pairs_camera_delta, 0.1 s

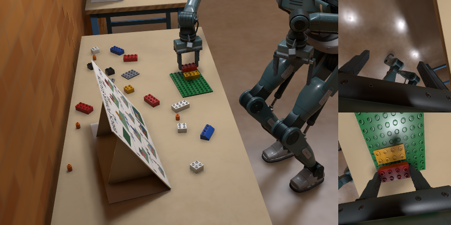R 82 -201 1896, 5 81 58, -96 20 -20, 62. L 426 -125 1547, 5 82 57, -82 -30 49, 110. Base. Camera 977, -4 -82 -58

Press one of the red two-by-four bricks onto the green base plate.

R: position x=+1 y=+6 z=+4 rotation rx=-0.2 ry=-0.1 rz=+0.0 grip=-8 | L: position x=+0 y=+0 z=+0
